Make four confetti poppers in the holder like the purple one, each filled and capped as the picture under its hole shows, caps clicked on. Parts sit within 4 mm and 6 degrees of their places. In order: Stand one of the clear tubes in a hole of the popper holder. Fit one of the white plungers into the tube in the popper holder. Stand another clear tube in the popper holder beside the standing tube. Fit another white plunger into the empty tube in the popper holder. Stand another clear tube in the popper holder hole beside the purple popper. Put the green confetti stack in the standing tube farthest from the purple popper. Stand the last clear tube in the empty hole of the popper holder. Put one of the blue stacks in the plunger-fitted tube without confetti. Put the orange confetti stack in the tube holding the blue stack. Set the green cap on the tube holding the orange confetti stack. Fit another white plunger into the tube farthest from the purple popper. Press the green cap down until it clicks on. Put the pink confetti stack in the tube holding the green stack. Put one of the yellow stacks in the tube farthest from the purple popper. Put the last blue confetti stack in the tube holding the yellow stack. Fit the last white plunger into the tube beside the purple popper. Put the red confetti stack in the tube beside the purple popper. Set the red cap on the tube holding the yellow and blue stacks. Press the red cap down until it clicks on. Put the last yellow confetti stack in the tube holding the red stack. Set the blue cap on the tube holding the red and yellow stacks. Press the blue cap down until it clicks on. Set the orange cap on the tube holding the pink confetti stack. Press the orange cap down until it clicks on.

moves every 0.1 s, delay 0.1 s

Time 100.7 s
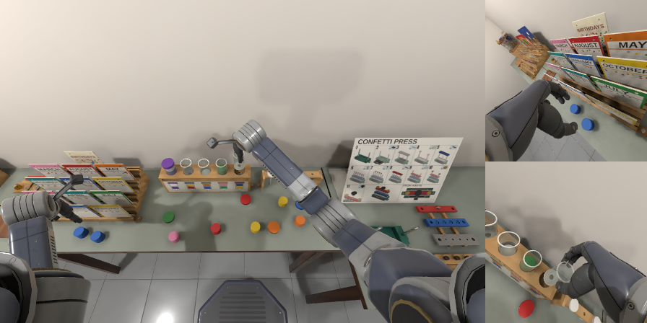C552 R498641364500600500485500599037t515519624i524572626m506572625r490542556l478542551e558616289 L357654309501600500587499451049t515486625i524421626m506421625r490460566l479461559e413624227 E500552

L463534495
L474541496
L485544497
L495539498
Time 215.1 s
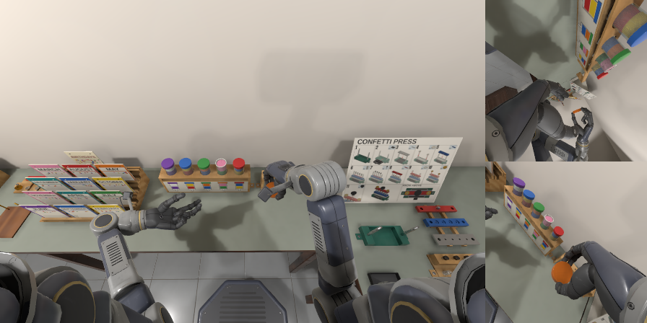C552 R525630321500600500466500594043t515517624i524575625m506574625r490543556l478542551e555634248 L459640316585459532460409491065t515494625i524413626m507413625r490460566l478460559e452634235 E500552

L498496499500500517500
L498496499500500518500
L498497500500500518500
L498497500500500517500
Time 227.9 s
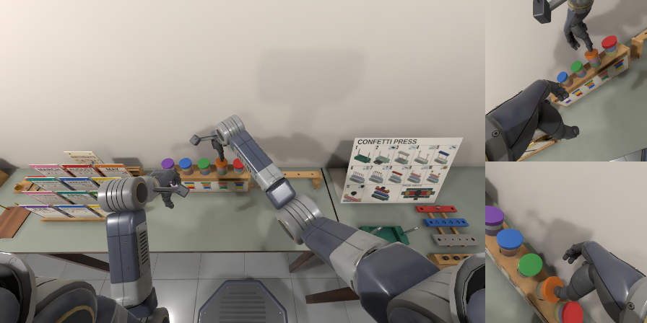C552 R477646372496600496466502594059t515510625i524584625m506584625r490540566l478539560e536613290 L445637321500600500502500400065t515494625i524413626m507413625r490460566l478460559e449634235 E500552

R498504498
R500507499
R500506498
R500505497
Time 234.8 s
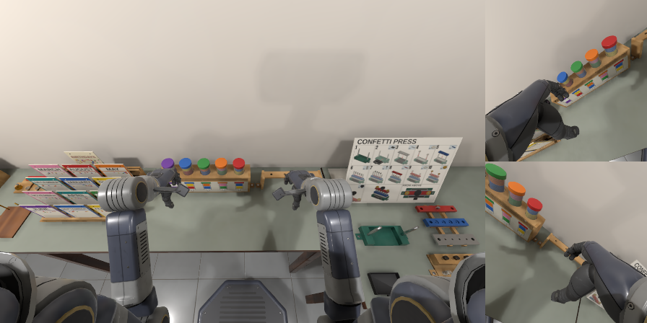C552 R543645325500600500494500600081t515499625i524594625m506594625r490540566l479539560e554634233 L445637321500600500502500400065t515494625i524413626m507413625r490460566l478460559e449634236 E500552

hold
hold
hold
R500500499
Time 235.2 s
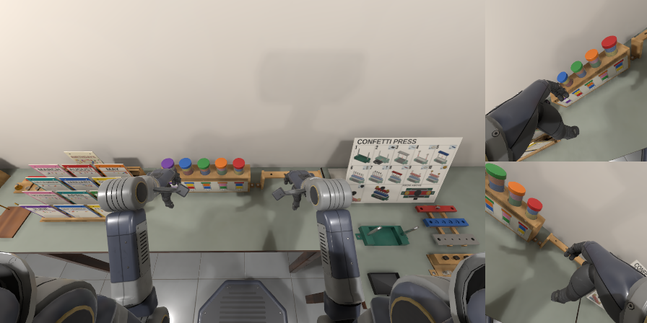C552 R543645325500600500494500600081t515499625i524594625m506594625r490540566l479539560e554634233 L445637321500600500502500400065t515494625i524413626m507413625r490460566l478460559e449634236 E500552

hold
hold
hold
hold
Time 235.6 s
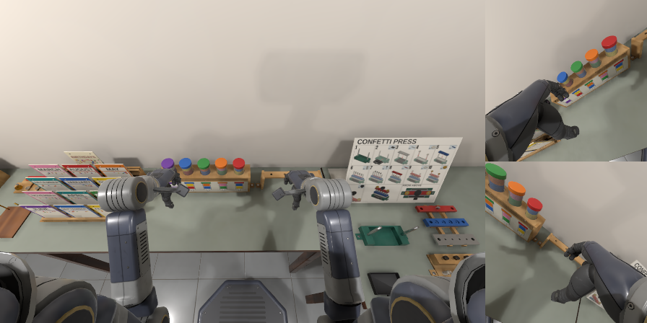C552 R543645325500600500494500600081t515499625i524594625m506594625r490540566l479539560e554634233 L445637321500600500502500400065t515494625i524413626m507413625r490460566l478460559e449634236 E500552

done
